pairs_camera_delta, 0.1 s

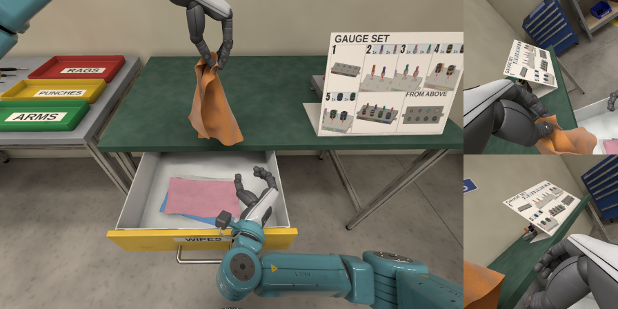R 41 52 495, -34 -56 76, 94 -26 23, 33, tips 15 23 124, 21 71 125, 4 71 125. L -37 -183 389, 0 66 75, -93 27 -24, 0, tips 19 -44 123, 26 -58 126, 5 -51 123. Base. Head 0 49. Camera 1311, 0 -66 -75

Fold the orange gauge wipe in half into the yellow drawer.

R: position x=-3 y=+1 z=-1 rotation rx=+0.5 ry=-0.1 rz=+0.7 grip=-4 thumb thumb_x=+0 thumb_y=+0 thumb_z=+1 index index_x=+0 index_y=-1 index_z=+0 middle middle_x=+0 middle_y=-1 middle_z=+0 | L: position x=+2 y=+1 z=-1 rotation rx=+0.0 ry=-6.3 rz=-7.1 thumb thumb_x=+0 thumb_y=-22 thumb_z=-11 index index_x=-5 index_y=+19 index_z=-9 middle middle_x=+0 middle_y=+3 middle_z=-2
